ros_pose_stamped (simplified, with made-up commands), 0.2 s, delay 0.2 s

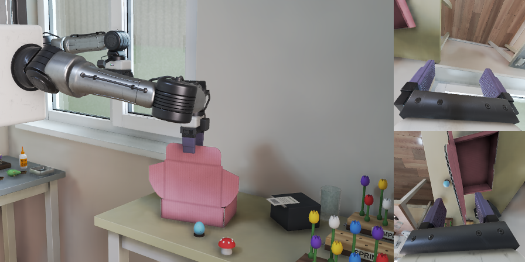R 407 -448 1194, 0 0 -100, 96 27 0, 61. L 502 -28 1334, 0 0 -100, 0 100 0, 94. Base. Camera -834 -1342 1573, 80 57 -21, 58 -81 2
right_pose: {position: {x: 0.4070, y: -0.4481, z: 1.1937}, orientation: {x: 0.606, y: 0.795, z: -0.001, w: 0.002}}
right_gripper: {position: 0.0613}
left_pose: {position: {x: 0.5021, y: -0.0283, z: 1.3336}, orientation: {x: 0.000, y: -1.000, z: 0.000, w: 0.001}}
left_gripper: {position: 0.0940}
base: {forward: 0.0000, left: 0.0000, turn_left: 0.000}

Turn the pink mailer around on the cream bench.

right_pose: {position: {x: 0.4074, y: -0.4480, z: 1.1795}, orientation: {x: 0.606, y: 0.795, z: -0.001, w: 0.002}}
right_gripper: {position: 0.0078}
left_pose: {position: {x: 0.5022, y: -0.0283, z: 1.3337}, orientation: {x: 0.000, y: -1.000, z: 0.000, w: 0.001}}
